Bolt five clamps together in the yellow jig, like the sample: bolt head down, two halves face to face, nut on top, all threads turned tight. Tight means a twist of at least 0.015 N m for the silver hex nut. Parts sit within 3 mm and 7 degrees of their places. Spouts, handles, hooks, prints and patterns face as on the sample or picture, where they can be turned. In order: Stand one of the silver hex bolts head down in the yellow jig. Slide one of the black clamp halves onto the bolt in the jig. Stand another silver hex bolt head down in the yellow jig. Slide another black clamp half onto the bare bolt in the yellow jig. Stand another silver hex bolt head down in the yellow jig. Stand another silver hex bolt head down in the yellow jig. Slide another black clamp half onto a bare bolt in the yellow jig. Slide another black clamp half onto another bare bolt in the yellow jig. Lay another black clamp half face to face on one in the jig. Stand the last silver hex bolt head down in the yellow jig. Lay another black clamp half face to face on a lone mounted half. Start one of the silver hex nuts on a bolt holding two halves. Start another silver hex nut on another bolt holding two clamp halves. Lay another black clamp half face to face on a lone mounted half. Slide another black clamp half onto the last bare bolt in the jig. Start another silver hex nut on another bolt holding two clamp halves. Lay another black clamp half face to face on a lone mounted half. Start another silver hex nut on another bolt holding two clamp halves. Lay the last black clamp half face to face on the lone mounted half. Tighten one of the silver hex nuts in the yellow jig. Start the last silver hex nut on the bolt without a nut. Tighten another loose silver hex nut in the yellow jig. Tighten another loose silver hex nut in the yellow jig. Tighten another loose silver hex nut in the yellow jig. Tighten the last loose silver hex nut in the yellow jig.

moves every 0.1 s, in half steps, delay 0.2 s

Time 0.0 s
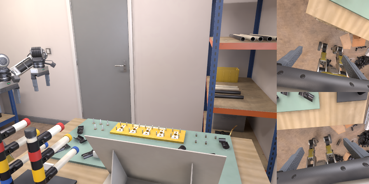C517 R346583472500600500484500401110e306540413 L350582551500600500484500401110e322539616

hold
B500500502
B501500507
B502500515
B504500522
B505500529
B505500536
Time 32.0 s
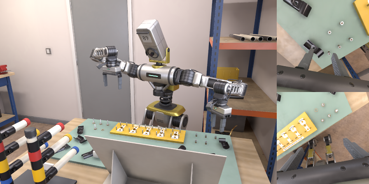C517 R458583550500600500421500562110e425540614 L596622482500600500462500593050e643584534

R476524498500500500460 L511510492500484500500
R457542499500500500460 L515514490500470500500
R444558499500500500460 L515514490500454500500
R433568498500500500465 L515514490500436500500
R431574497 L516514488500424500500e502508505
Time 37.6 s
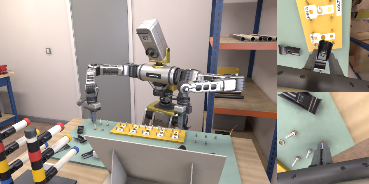C517 R424638549500600500421500562004e416568619 L552625497500600500569500572032e624568507

L422502530500598500500e418468462
L430506528499590502500e422480471
L454516518501568503500e450496482
L480522507502542501500
L497516501500520500500
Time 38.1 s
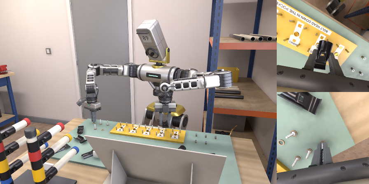C517 R424638549500600500421500562004e416568619 L531626506501600500599499488032e601560495

hold
L500500500
hold
hold
hold
L500502500
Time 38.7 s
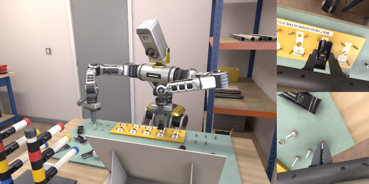C517 R424638549500600500421500562004e416568619 L528629507500600500595500469032e598561494

L500506500
L500510500
L500510500
L500510500
L500510500
L500510500
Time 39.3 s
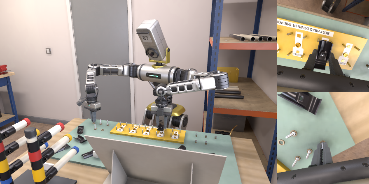C517 R424638549500600500421500562004e416568619 L528631507500600500595500469032e597562494

L501510498
L500510500
L500510500
L500510500
L500510500
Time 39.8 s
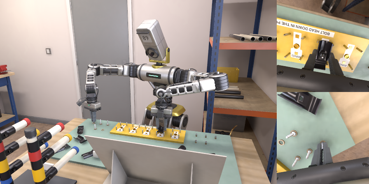C517 R424638549500600500421500562004e416568619 L528634507500600500595500469032e597563493

L500510500
L500508500
L500508500
L500510500
L500510500
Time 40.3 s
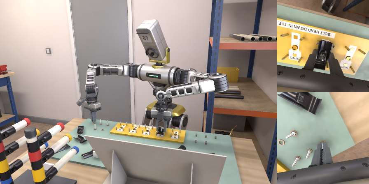C517 R424638549500600500421500562004e416568619 L528636507500600500595500469032e597564493

hold
L500504500
hold
hold
L500500500
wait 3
L500500500500500500512
hold
hold
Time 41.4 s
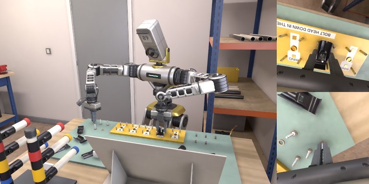C517 R424638549500600500421500562004e416568619 L528638507500600500595500469032e596565493

hold
R500494500 L500496500
R500480500 L500484500
R509464496500502500500 L498468495
R530444487500504500500 L496452486500496500500
R555438475500508500500 L488450471500488500504
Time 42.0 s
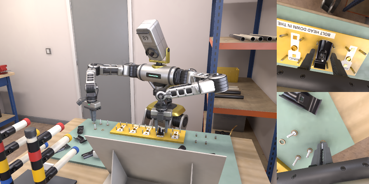C517 R424637549500600500421500562004e416567620 L528636507500600500595500469044e597564493

R575452463500512500500 L480468448500476500500
R589472457500516500500 L473486433500462500500
R596484454500522500500e526480432 L471496427500448500500e473492495
R598492453500526500500e532482429 L471498427500432500500e472492494
R597498455501530498500e537488427 L471500427500418500500e465496493
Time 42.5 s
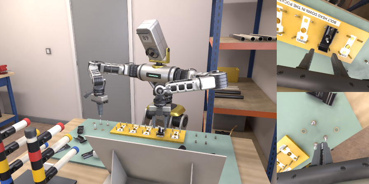C517 R439624542500600500427500569004e419561611 L524627496500600500599500486048e595561493

R597500455499532497500 L472502426500408500500e464496494
R597500455498530499500 L472500426499404502500
R598500453500528500500 L472498426497410501500
R598502453500522500500 L471500427498422499500
R592512457498518499500 L471504427500434500500
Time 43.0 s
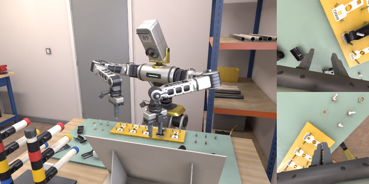C517 R466623529500600500448500586004e429558591 L516627476500600501580500560048e586560491

R579532463498512499500 L472512430499450502500
R558544472500508500500 L477522442499466502500e453512499
R530542487 L487528466500482500500
R509532496 L494524485498492499500
L497514496
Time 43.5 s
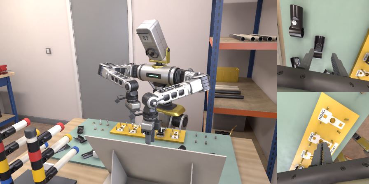C517 R489629519500600501462499593004e445561574 L509629458500600501536499593048e572563490

hold
hold
R497504501 L500510500
R497508501 L501520498
R498512499 L501528498
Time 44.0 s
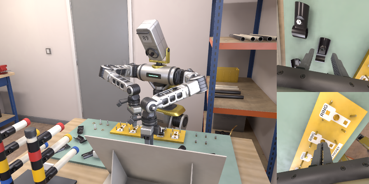C517 R490633518500600500463500593004e445563573 L508633456500600500533500595048e570564490

R500510500 L500528500
R500508500 L500524500
L500520500
R500504500 L500514500
L500510500
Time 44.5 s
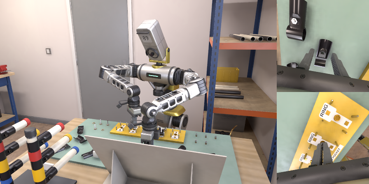C517 R490635518500600500462500593004e445564573 L508639455500600500533500595048e569568490

hold
L500502500
L500500500500500500460
L500500500500500500460
L498500499500500500463
